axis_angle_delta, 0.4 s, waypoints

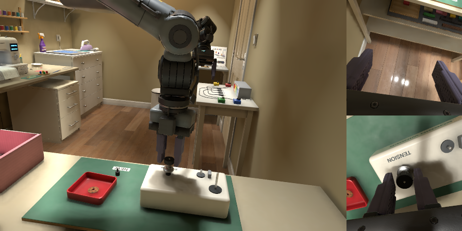R 395 -518 909, 0 0 -100, 98 -19 0, 31. L 455 4 1034, 1 -69 -72, -100 -5 3, 94. Base. Camera 441 -1013 1190, -9 94 -33, 99 12 7

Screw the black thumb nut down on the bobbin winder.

right position: 0.0 0.0 0.0; gripper: 2.0
left position: 0.0 0.0 0.0
base: 0.0 0.0 0.0
